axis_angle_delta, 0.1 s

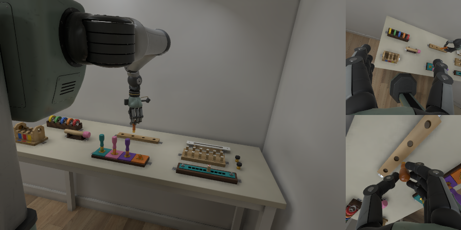R 639 -140 123, 1 0 -100, -74 -67 -1, 19, tips 0 -17 144, 23 13 146, 0 20 147, -23 13 146. L 432 384 439, 61 -18 -77, 2 -97 25, 126, tips 0 76 145, 23 -74 147, 0 -74 147, -23 -74 147. Base. Camera -411 -427 520, 95 6 -30, 9 -99 9

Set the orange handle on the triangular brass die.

right position: -4.6 -2.3 1.2; rotation: 0.00 0.01 1.00 8.5; gripper: 0.4; thumb: 0.0 0.5 -0.2; index: 0.0 0.0 0.0; middle: 0.0 -0.8 -0.2; ring: 0.0 0.0 0.0
left position: -0.1 -0.1 0.1; rotation: 0.81 -0.57 0.16 0.1
base: 0.0 0.0 0.0
